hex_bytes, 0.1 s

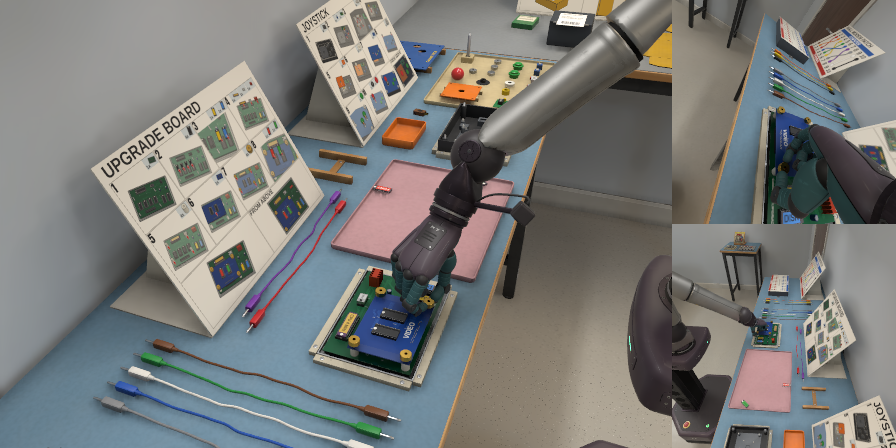R 119 662 725, 0 100 1, -73 1 -69, 6, tips 18 32 107, 18 61 108, 6 44 74, -10 40 66, -21 39 60. Base. Camera 693, -2 57 82, 100 3 0

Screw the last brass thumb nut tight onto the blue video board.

7F68057F580C7EB578F3C7F47C67F78037EA800800800800800800800800800800800800800
